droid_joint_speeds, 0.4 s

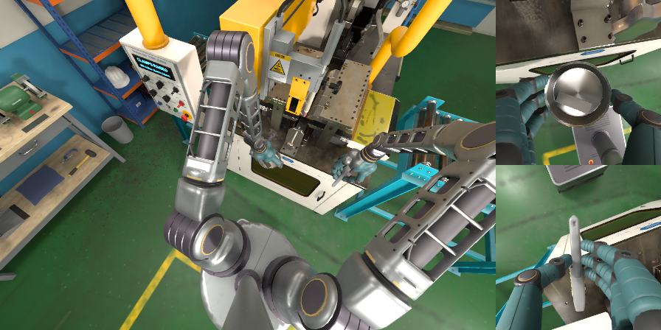R joints 6 52 -6 95 -19 34 -63, 700 -248 115, -2 9 -100, 35 93 7, 16, tips 0 -27 232, 37 16 234, 0 17 234, -37 26 234. L joints 0 53 -16 122 -27 -16 95, 627 190 59, 32 -19 -93, -21 -97 12, 137, tips 0 85 231, 37 -77 234, 0 -81 234, -37 -67 234. Torso joints 292. Camera 35 30 1125, 41 22 -89, 47 -88 0

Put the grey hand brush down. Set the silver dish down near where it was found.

[-0.28, 0.12, -0.28, -0.12, 0.42, -0.10, 0.86, 0.99, 0.000, 0.000, 0.000, 0.000, 0.003, 0.002, 0.000, 0.000, 0.000, 0.000, 0.000, 0.000, 0.43, -0.11, 0.35, -0.44, -0.24, 0.61, -0.03, 0.39, 0.000, -0.003, 0.002, 0.000, 0.000, 0.000, 0.000, 0.000, 0.000, 0.000, 0.000, 0.000, -0.002]
